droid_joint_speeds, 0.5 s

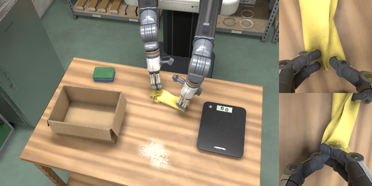R joints -16 86 75 6 -62 4, 617 13 27, 37 20 -91, 91 12 40, 0, tips 0 0 144, 12 -2 146, -12 1 145. L joints 1 88 198 9 -88 -23, 669 142 19, 0 -15 -99, -93 37 -6, 13, tips 0 15 145, 12 -15 146, -12 -15 146. Torso joints 571. Camera 1315 209 991, -54 -22 -81, -27 96 -9

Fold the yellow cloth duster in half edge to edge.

[0.00, 0.00, 0.000, 0.00, 0.00, 0.00, 1.00, 0.000, 0.000, 0.000, 0.000, 0.000, 0.000, 0.000, 0.000, 0.000, 0.02, 0.00, -0.022, 0.02, 0.04, -0.03, 1.00, 0.000, -0.013, 0.000, 0.000, 0.015, 0.000, 0.000, 0.011, 0.000, 0.000]
